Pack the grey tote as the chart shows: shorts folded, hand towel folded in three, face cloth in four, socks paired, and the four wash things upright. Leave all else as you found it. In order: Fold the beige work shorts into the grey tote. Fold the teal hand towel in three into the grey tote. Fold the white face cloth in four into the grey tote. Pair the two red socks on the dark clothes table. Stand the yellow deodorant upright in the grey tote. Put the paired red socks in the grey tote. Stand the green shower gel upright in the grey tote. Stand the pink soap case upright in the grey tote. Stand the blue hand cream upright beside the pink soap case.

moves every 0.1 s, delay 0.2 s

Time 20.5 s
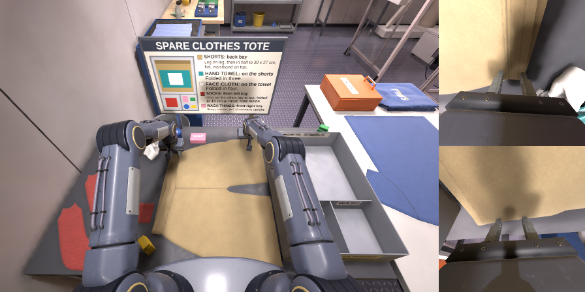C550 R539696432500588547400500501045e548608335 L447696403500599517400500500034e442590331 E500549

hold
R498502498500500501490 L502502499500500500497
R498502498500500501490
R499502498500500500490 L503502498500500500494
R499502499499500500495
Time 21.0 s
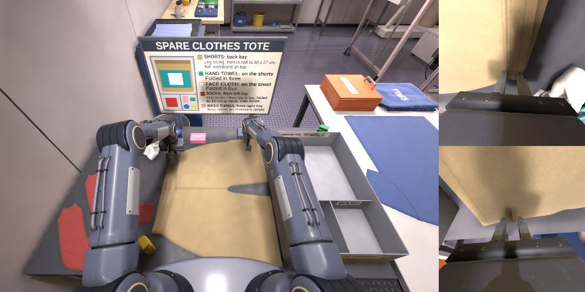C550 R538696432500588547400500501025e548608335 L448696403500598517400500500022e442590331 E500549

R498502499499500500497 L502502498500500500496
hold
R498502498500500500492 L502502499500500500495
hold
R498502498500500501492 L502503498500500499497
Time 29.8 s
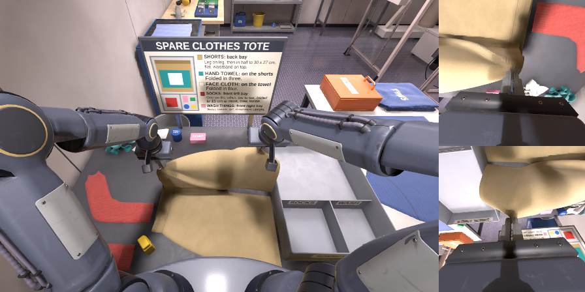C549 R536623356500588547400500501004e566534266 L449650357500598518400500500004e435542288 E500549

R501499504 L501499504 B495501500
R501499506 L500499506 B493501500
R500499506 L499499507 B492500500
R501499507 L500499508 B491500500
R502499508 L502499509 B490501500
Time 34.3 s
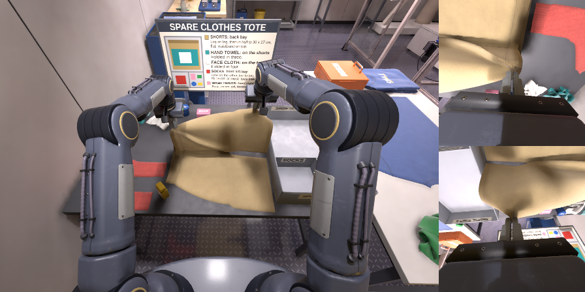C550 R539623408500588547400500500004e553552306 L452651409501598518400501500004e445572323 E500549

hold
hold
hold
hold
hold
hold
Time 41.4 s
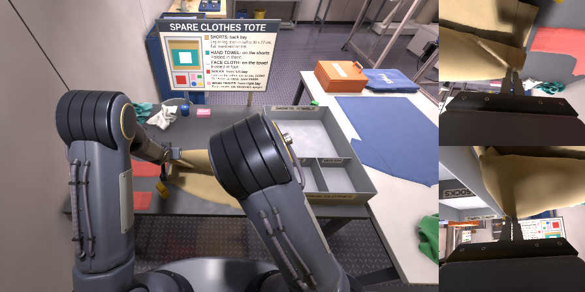C549 R542649370501554584400500501003e513552289 L452667384501578563400500501004e455553308 E500549

R501475530510500500500 L500484519512500500500
R501476533512500500500e493511511 L500486521514500500500
R500476536514500500500e488517515 L501486523517500500500
R501478536515501500500e488521518 L501486525517500500500
R501477539515500500500e491523521 L500486528518500500500
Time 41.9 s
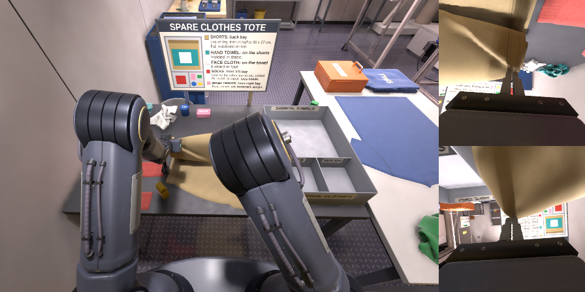C549 R542636387501537593400500501003e512554291 L452658395501561579400500502004e461555309 E500549

R501478540515500500500 L500488529518499500500
R501480538514500500500 L500490527516500500500
R501487524510500500500 L501493518510500500500
hold
L500498498501500500500
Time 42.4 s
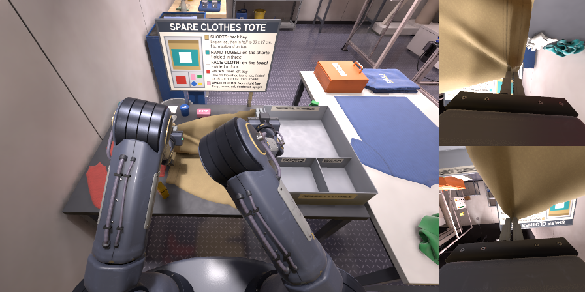C550 R542625408501512599400500501003e508565302 L452652410501534594400499501004e467565317 E500549

R500498498
hold
hold
hold
hold
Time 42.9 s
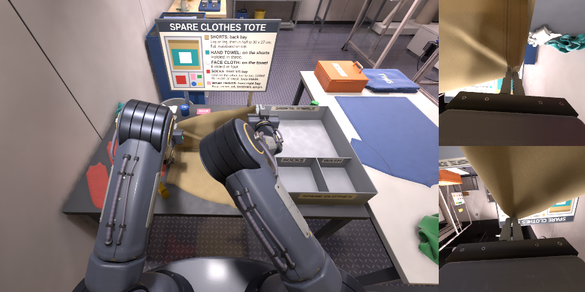C550 R542623410501509600400500501003e508567303 L452651411501531595400500501004e467566318 E500549

hold
hold
hold
hold
hold
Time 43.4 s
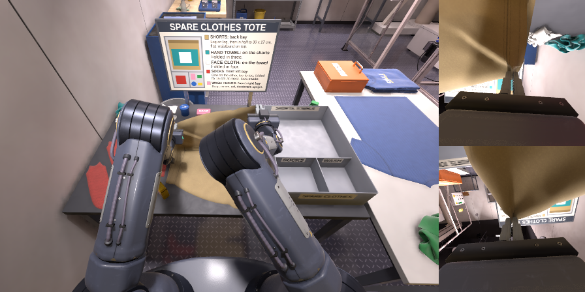C550 R542623410501509600400500501003e508567303 L452651411501531595400500501004e467566318 E500549

hold
hold
hold
hold
hold
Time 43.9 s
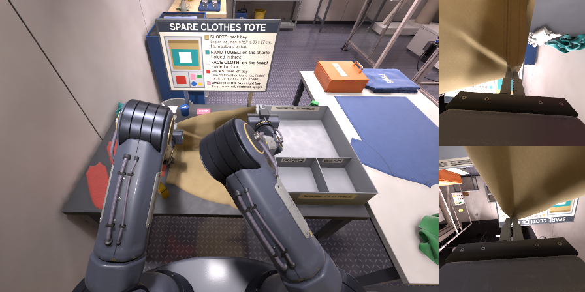C550 R542623410501509600400500501003e508567303 L452651411501531595400500501004e467566318 E500549

hold
hold
hold
hold
hold
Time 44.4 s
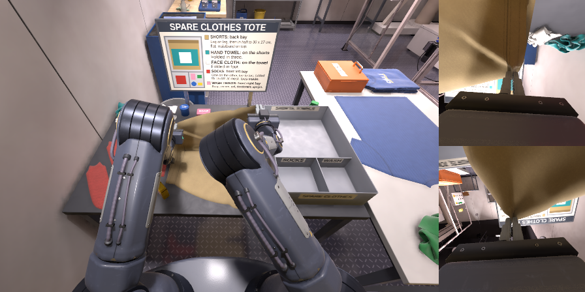C550 R542623410501509600400500501003e508567303 L452651411501531595400500501004e467566318 E500549

hold
hold
hold
hold
hold
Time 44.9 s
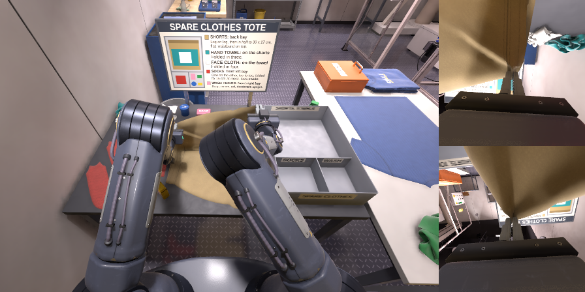C550 R542623410501509600400500501003e508567303 L452651411501531595400500501004e467566318 E500549

hold
hold
hold
hold
hold
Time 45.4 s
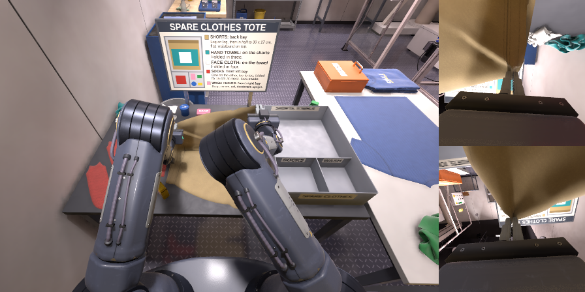C550 R542623410501509600400500501003e508567303 L452651411501531595400500501004e467566318 E500549

hold
hold
hold
hold
hold
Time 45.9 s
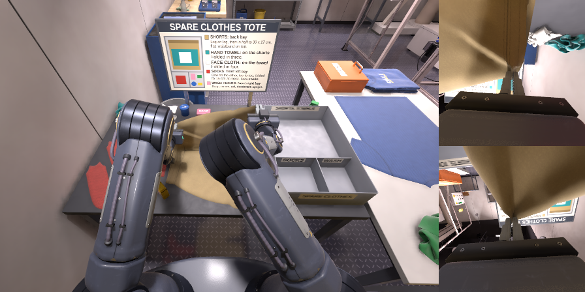C550 R542623410501509600400500501003e508567303 L452651411501531595400500501004e467566318 E500549

hold
hold
hold
hold
hold
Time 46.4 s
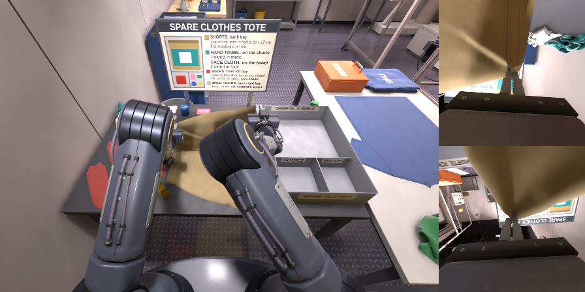C550 R542623410501509600400500501003e508567303 L452651411501531595400500501004e467566318 E500549

hold
hold
R501499499
R501499500 L500499501 B499500500
R501499502 L500499503e503503502 B497500500
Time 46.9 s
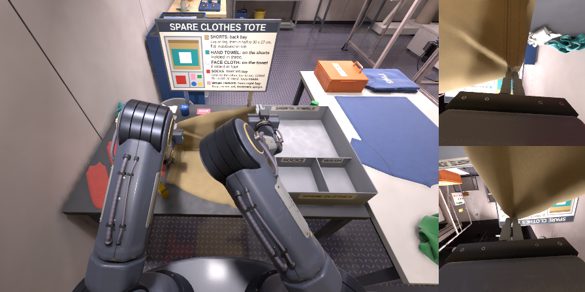C550 R542623410501509600400500501003e508567303 L452651411501531595400500501004e467566318 E500549

R500499504 L500499504e503504503 B495500500
R500499506 L500498505e501504503 B492500499
R500499508 L499498508 B490501499
R500499510 L500499509 B489501499
R500499512 L499499511 B488501499
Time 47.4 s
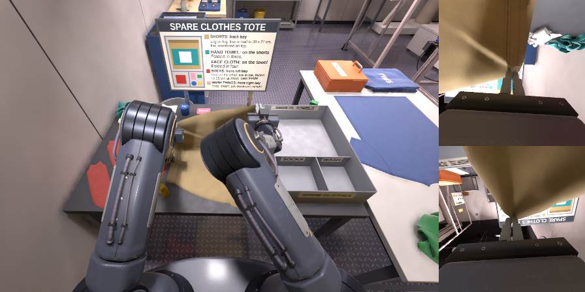C550 R542624412501509600400500501003e508567304 L452651413501531595400500501004e468567318 E500549

R500499513 L500499513500499500500 B486501499
R500499513 L500499513 B485501499
R500499513 L500498513 B484500499
R500499515e503509509 L499499514 B484500499
R500499515e503509509 L500499514 B484501499
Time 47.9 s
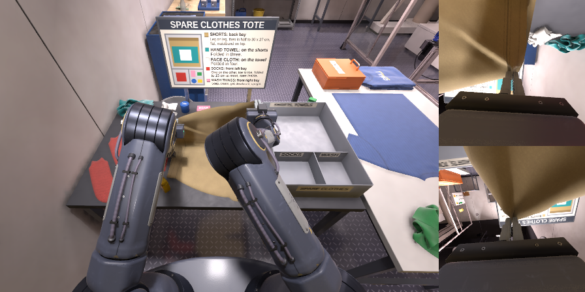C550 R542624419501509600400500501003e510570307 L452651420501531595400500501004e467570320 E500549

R500499514e504508509 L499499514 B485501498
R500498513e504508509 L499499513 B485501498
R501499513500499500500e505508508 L500499512 B486501499
R500498511 L500499510 B487501499
R500499510 L499499510 B488501499
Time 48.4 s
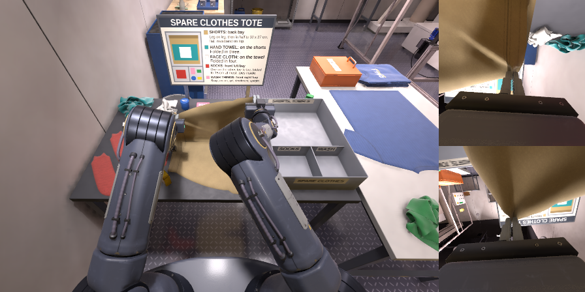C550 R542624428501509600400500501003e512574312 L452651428500531595400500501004e466574323 E500549

R500499509 L499499509 B490500499
R500498506 L500498506 B492500500
R501499505 L501499504 B494500500
R500500503 L500499502 B496500500
hold
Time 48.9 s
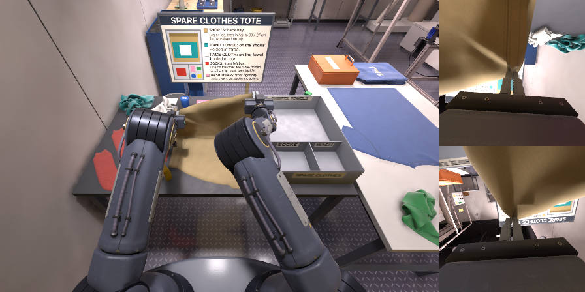C550 R542623434500509600400500500003e514576315 L451651434500531595400500501004e465576325 E500549

L500499500
hold
hold
hold
R500500497 L500499497
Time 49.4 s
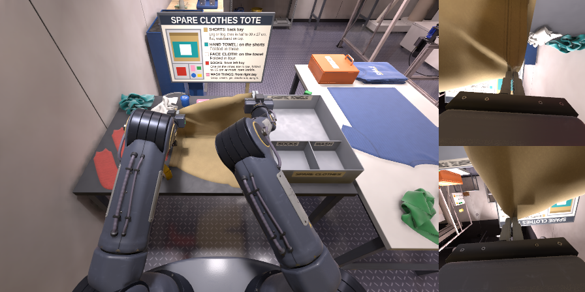C550 R541624435500509600400500500003e514577315 L451651435500531595400500501004e464577325 E500549

R500507489501500500500 L500503491
R501514481502500500500 L500506484
R501517477503500500500 L500507481
R500518476503500500500 L500507481
R500518476503500500500 L500508482
R500518477e488513499 L500508484500499500500
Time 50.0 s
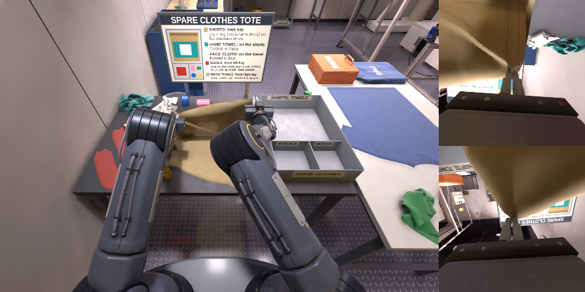C550 R542629428500506600400500500003e511578314 L451654429500531595400500501004e465576324 E500549

R501519476502500500500 L500509484
R501517477503500500500 L500508485499500500500
R501518476 L500508484498500500500
R500517476502500500500 L501508485498500500500
R500517476502500500500 L501508486498500500500
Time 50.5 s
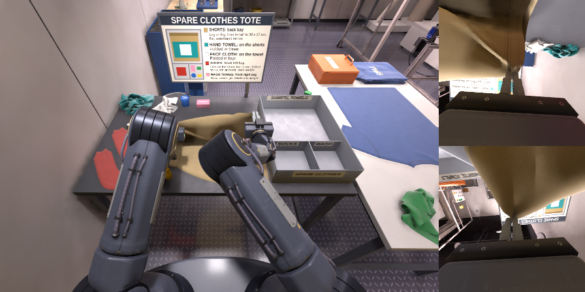C550 R541639416500502600400500500003e505584313 L451659421500532595400500500004e467575324 E500549

R500518477502500500500 L500508487
R501518477502500500500e491518500 L500508487498500500500
R501518476502500500500 L500509487
R500517476503500500500 L500508487498500500500
R500516477 L500508489
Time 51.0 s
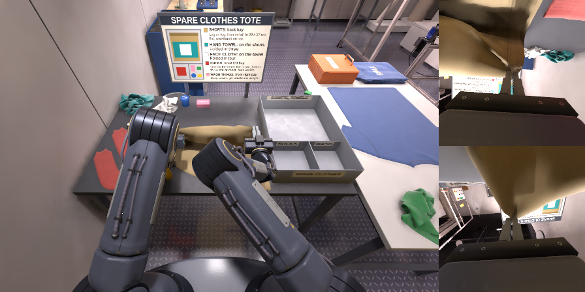C550 R541649403500499600400500500003e501591313 L451664414500535594400500500004e468575323 E500549

R501511485 L500505493499500500500
hold
hold
hold
hold
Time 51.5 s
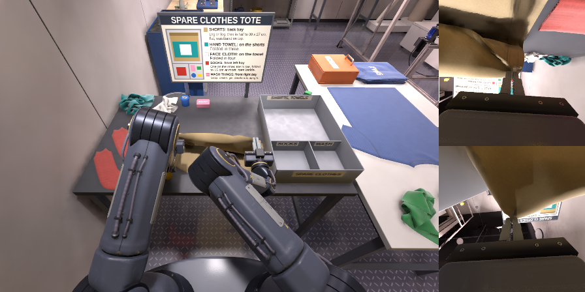C550 R542656395500497600400500500003e499597313 L451667410500537593400500500004e468575324 E500549

hold
R500499499
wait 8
R500500497 L501499498
R500506490 L501501495496500500500
R500512482501500500500 L500504492493500500500e500494497
R501516478 L500506490491500500500
R501517477501501500500 L500508489490500500500
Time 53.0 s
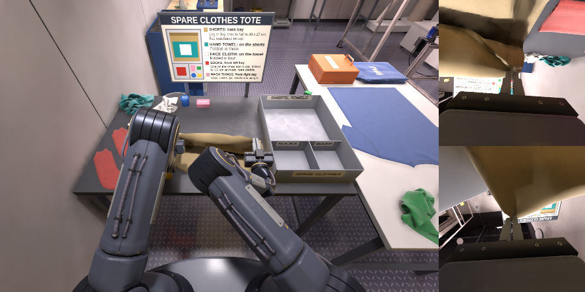C550 R541657393500497600400500500003e498597313 L451667409500540592400500500004e467574323 E500549

R501517478e495520499 L500507489491500500500
R500518478501500500500 L500507489491500500500
R500518479502500500500 L500508489492500500500
R501519479502500500500 L500508488494499500500
R501519479502500500500 L500509488496500500500
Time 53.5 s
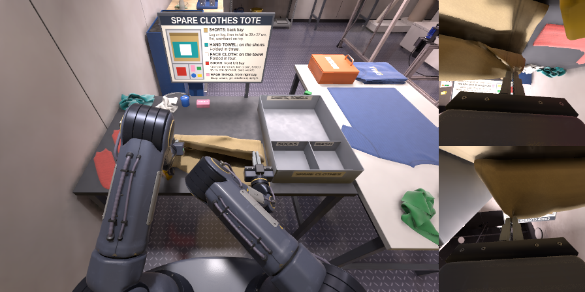C550 R541666382500495600400500500003e496607313 L451672404500554584400500500004e466570321 E500549

R501519479502500500500 L501510487496500500500
R501520479 L500511487495500500500
R501519481501500500500 L500510488495500500500
R501511488501500500500 L499506492
R501503495
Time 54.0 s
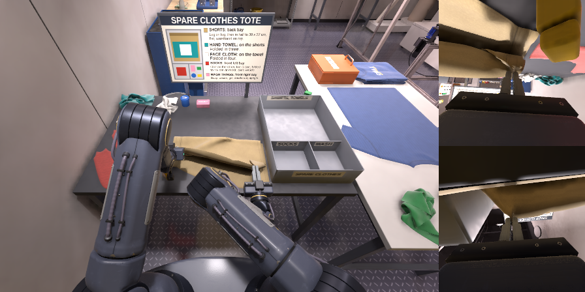C550 R541677371500492600400500500003e495619313 L451677398500562578400500500004e465570321 E500549

hold
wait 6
R501500499500500500515 L500499498500500500507
R501501498500500500519 L500499498500500500518
L500499497
R500500497500501500527 L500499497500499501529
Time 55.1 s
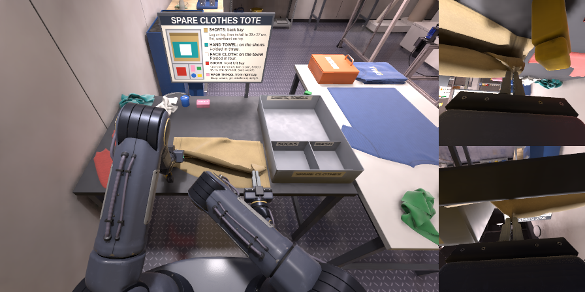C550 R541680368499491600400500499003e495622313 L451679396501564577400500500004e464570321 E500549

R500500496 L501499497
R500500496500500500509 L501499497500500500514
R500499494499500500500 L501498497499500500500
R500498490497500500510 L500497497497500500509
R501497487496500500500 L500495497496500500500
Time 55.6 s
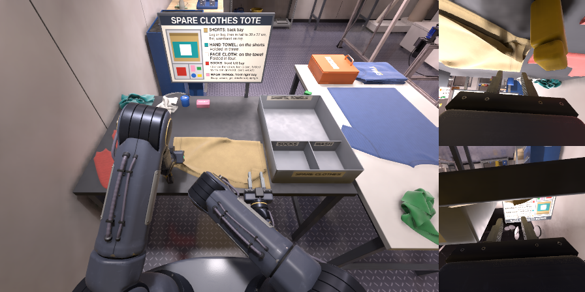C550 R541681367500492600400500500042e495623313 L451679395500564577400500500042e465570321 E500549

R501497486496500500509 L500494497496500500509
R500497488497500500500e495497495 L501493497496500500500
R500496491496500500500 L501492498496500500500
R500495495492500500500 L501492498495500500500
R500493498487500500500 L500491498494500500500
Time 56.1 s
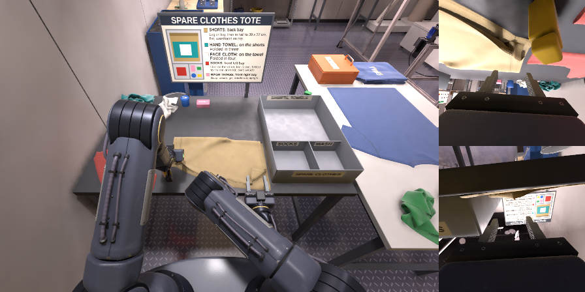C550 R542679361500498600400500500061e493620311 L451677394500569572400500500060e462566318 E500549

R500491500485500500500 L500491497494500500500
R500489500485500500503 L499490497494500500503
R501488500485500500500 L499489497493500500500
R501485500485500500500 L499488498493500500500
R501483500485500500500e508449486 L499488498493500500500
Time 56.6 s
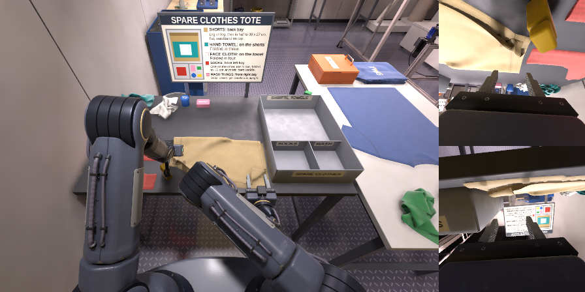C550 R541676360500520598400500500061e492603309 L451672393500577564400500500060e456560315 E500549

R500481500485500500500 L497487497493500500500
R500479501485500500500 L497485497494500500500
R501478502486500500500 L497485497494500500500
R501477503485500500500 L498484498494500500500
R500476504485500500500 L498485497493500500503
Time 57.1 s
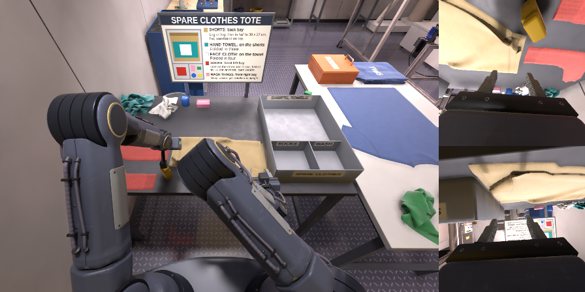C550 R541667361500547588400500500064e498575301 L450666392500584554400500500063e448556311 E500549

R501473505485500500503 L498483498493500499500
R501474504486501500500 L497484498494500499500e485498495
R501482502491501500500 L498489498496500500500e490499497
R501493500
hold
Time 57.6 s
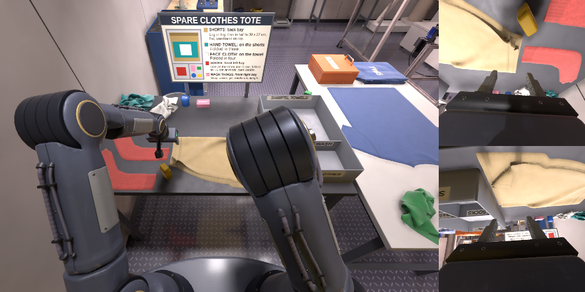C549 R541653364500568573400500500064e521546286 L448658391500590543400500500066e440553307 E500549

hold
hold
hold
B503498500
B514493500
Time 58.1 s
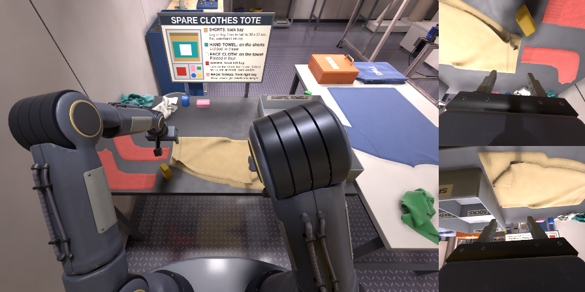C549 R542652364500571571400500500067e524544285 L448657391500591542400500500066e439553307 E500549

B528486500
B540481500
B547477500
B549476499
B545478499
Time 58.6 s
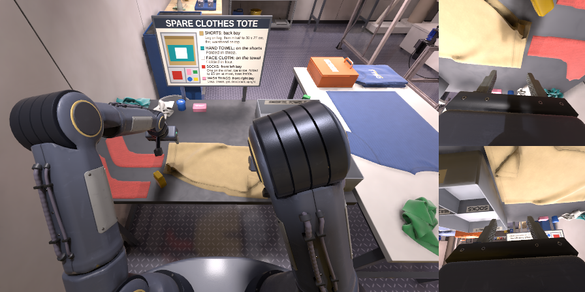C549 R542652364500571571400500500067e523544283 L448657392500591542400500500066e438554305 E500549

B534483500
R499498496 B520490500
hold
hold
hold
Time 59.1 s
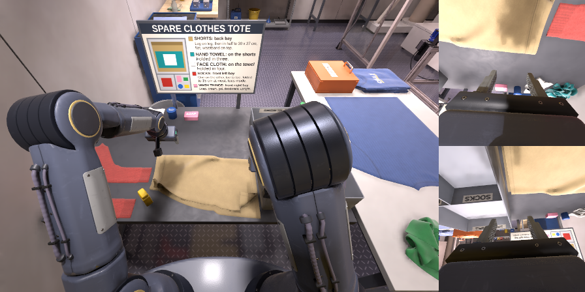C550 R541652363500571571400500500067e523544283 L447657390500591542400500500066e438553305 E500549

hold
hold
hold
hold
R493501499498507501493 L496500497497500500494
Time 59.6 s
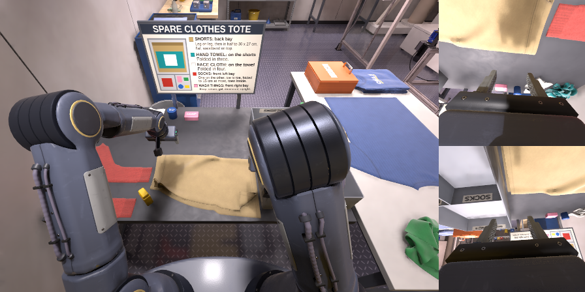C550 R541652364500571571400500500067e524544285 L448657391500591542400500500066e439553307 E500549

R486503499495513502487 L492501495494500500488
R482505499494516503500 L490503494493500500500
R485507498495516503487 L491504494493500500484
R486509498495516503500 L492505494493500500500
R486509498494516503494 L492506493493500500493
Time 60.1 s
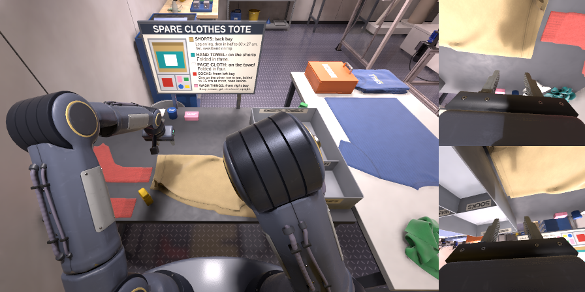C549 R536654364510575565402497519048e517546282 L444658390500594534400500500048e437555307 E500549

R487510498494516503500 L493508493493500500500
R488512498495516503494 L493509493493500500494
R489514498495515503500 L493510493493500500500
R490514497495515503494 L493511492493500500494
R491515497494516503500 L494512491493500500500
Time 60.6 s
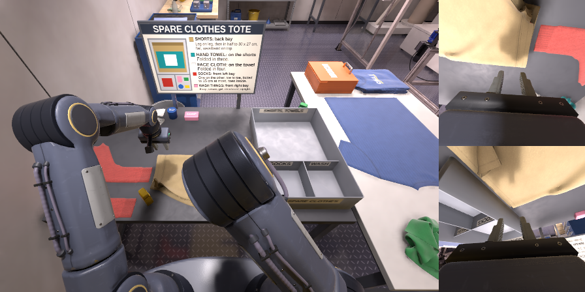C550 R529660363524582552412496548035e505553281 L440663386500598522400500500035e434558310 E500549

R492516497494516503494 L494512492493500500494
R493517497494516504500 L495513492492500500500
R494517497495516504493 L495514492492500500494
R496517497495516503500 L496514491493500500500
R497518496495515503495 L495514491494500501494
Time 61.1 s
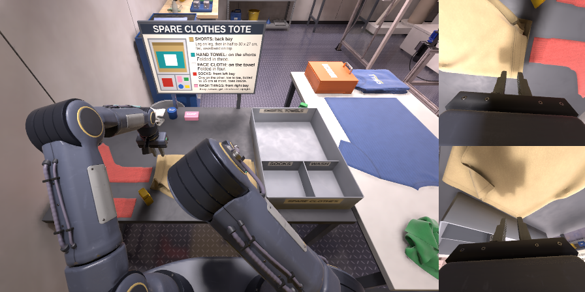C550 R524669362532589534431497572017e499561286 L436670383500600507400501500017e432564315 E500549

R497519496497509502500 L495516490496500501500
R498521495499503501497 L496519491499500500497
R498524494 L497523490
R499526493500499500494 L497525489500500500494
R500529491 L497528489
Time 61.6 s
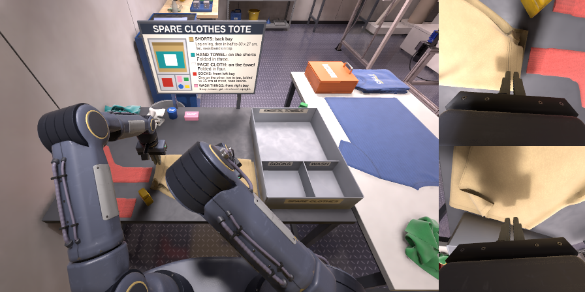C550 R522680360534591523444500583006e495569292 L434680378500600500400500500006e431569318 E500549

R500527492 L498526490
R500517495 L499516493
hold
hold
hold
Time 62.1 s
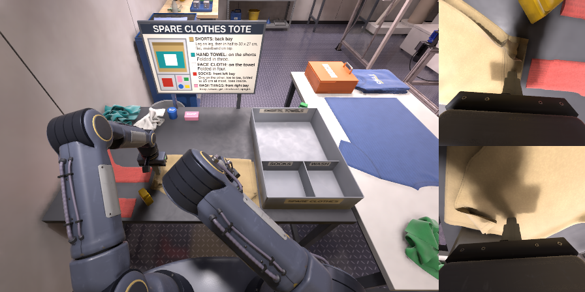C550 R521692357534591523444500583000e492578295 L432692374500600500400500500000e430574321 E500549

hold
hold
hold
R502499500 L502498499
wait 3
R504500494 L501499497
R507500489 L501499494
